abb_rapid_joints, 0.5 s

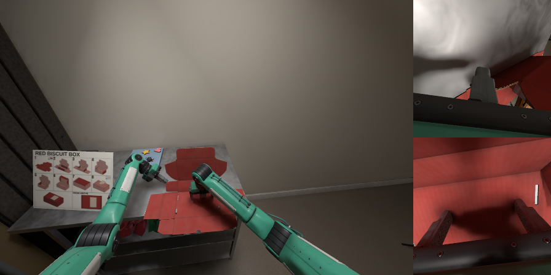R joints 39 8 -46 85 27 -102 45, 614 -36 876, 14 0 -99, 1 -100 0, 100. L joints 47 9 -7 48 55 -99 -3, 725 173 898, -10 -70 -71, -9 -71 70, 0. Torso joints 731. Base. Camera 141 -9 1545, 85 -9 -52, -11 -99 0
T_ROB_R: MoveAbsJ [38.8,7.8,-45.8,85.2,27.4,-101.6,44.8], vmax, fine, tool0;
T_ROB_R: g_MoveTo 99.7;
T_ROB_L: MoveAbsJ [47.1,8.7,-6.6,48.0,55.5,-99.5,-2.8], vmax, fine, tool0;
T_ROB_L: g_MoveTo 0.0;
Set_torso [731.2];
Set_base [0.0,0.0,0.0];

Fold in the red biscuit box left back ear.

T_ROB_R: MoveAbsJ [38.4,7.9,-46.3,84.2,27.0,-99.9,44.2], vmax, fine, tool0;
T_ROB_R: g_MoveTo 100.3;
T_ROB_L: MoveAbsJ [48.6,7.2,-6.3,41.0,57.3,-98.8,-8.2], vmax, fine, tool0;
T_ROB_L: g_MoveTo 0.1;
Set_torso [730.3];
Set_base [-0.2,-0.1,0.0];
